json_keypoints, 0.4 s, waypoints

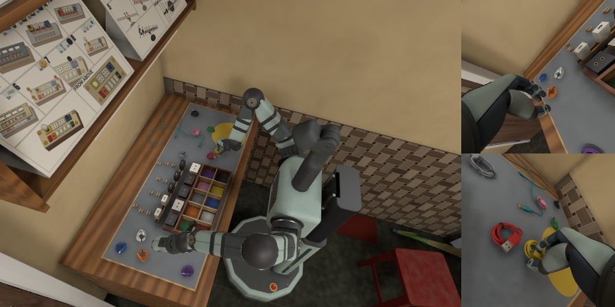R 414 -312 21, 2 0 -100, 65 -76 1, 8, tips 12 24 104, 13 52 106, 5 37 57, -8 34 50. L 502 290 159, 0 0 -100, -100 0 0, 15, tips 12 -25 104, 20 -53 105, 5 -53 105, -8 -34 55. Base. Camera 292 559 1224, 4 -59 -81, -97 -21 10
{"right": {"points": [412.0, -311.5, 140.9, 405.1, -301.1, 20.7, 423.1, -322.3, 21.1], "thumb": [12.3, 24.0, 104.5], "index": [12.8, 51.7, 105.8], "middle": [5.4, 37.0, 56.7], "ring": [-8.1, 34.5, 50.4]}, "left": {"points": [501.2, 290.7, 279.2, 484.1, 290.2, 159.2, 519.0, 290.1, 159.3], "thumb": [12.1, -25.4, 104.4], "index": [20.0, -52.6, 105.0], "middle": [5.2, -53.1, 105.3], "ring": [-8.1, -33.9, 55.4]}, "base": [0.0, 0.0, 0.000]}

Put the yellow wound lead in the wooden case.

{"right": {"points": [411.8, -312.0, 146.4, 407.4, -304.6, 26.3, 420.4, -319.8, 26.5], "thumb": [13.3, 29.8, 103.3], "index": [13.6, 46.2, 104.4], "middle": [5.4, 36.9, 56.5], "ring": [-8.1, 34.6, 50.3]}, "left": {"points": [501.3, 290.5, 279.2, 484.0, 290.0, 159.2, 519.2, 289.9, 159.3], "thumb": [12.1, -24.8, 104.3], "index": [20.0, -52.5, 105.0], "middle": [5.1, -53.8, 105.4], "ring": [-8.1, -34.0, 54.9]}}
